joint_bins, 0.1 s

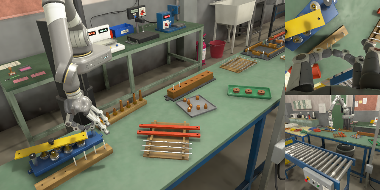R joints 50 34 4 116 -7 34 -91, 408 -338 173, 5 3 -100, 82 57 6, 0, tips 0 -14 157, 30 95 176, 0 9 159, -30 99 175. Torso joints 931. Base. Camera 1134 -834 801, -53 68 -50, 82 57 -9

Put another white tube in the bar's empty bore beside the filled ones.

120 122 128 137 129 124 138 0 128 128 128 128 128 128 128 128 128 128 128 128 128 128 128 128
